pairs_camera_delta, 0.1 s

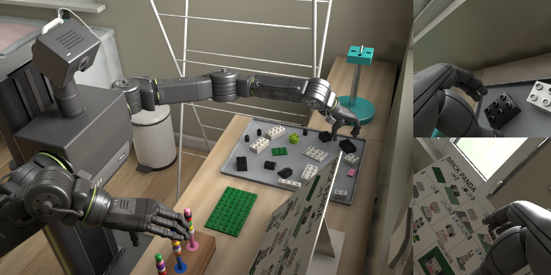R -83 172 717, 41 71 57, 91 -34 -23, 81, tips 13 -10 103, 18 89 104, 3 90 105, -11 90 102, -24 88 86. L 429 -6 1251, 13 78 62, -96 25 -12, 50, tips 13 -8 104, 20 -71 105, 5 -70 105, -8 -34 56, -18 -33 50. Base. Camera 854, -8 -79 -61

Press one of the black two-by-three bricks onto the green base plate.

R: position x=+0 y=+0 z=+0 rotation rx=+0.0 ry=+0.0 rz=-0.1 | L: position x=+17 y=+13 z=+7 rotation rx=+0.4 ry=-1.4 rz=-2.7 grip=+1 thumb thumb_x=+0 thumb_y=+0 thumb_z=+0 index index_x=+0 index_y=+1 index_z=+0 middle middle_x=+0 middle_y=+1 middle_z=+0 ring ring_x=+0 ring_y=+0 ring_z=+0 little little_x=+0 little_y=+0 little_z=+0 | base forward=+0 left=+0 turn_left=+0.0
